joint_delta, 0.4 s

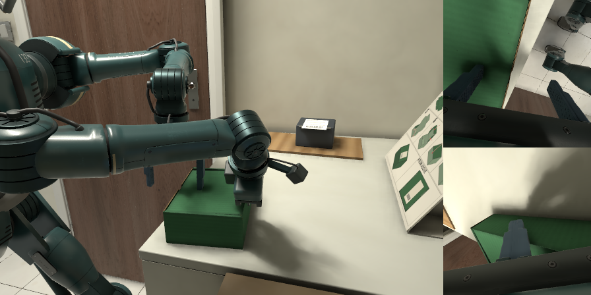R joints 81 0 -84 38 -69 69 27, 594 83 61, -5 57 -82, 6 -82 -57, 0. L joints 95 30 -97 104 -85 85 -10, 424 83 81, -3 0 -100, -99 -10 3, 100. Torso joints 345. Base. Camera 692 -508 382, -25 91 -33, 97 25 -3

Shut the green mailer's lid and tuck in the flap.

R509503503495502507504540 L525505511499523522501501 B500500500
